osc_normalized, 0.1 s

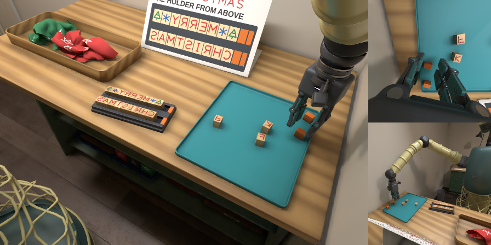R 875 -396 76, 0 0 -100, -16 99 0, 35. Base. Camera 395 -594 523, 38 57 -73, 84 -54 1

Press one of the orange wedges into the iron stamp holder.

[0.000, 0.001, -0.018, 0.000, 0.001, 0.007, 0.37, 0.000, 0.000, 0.000]
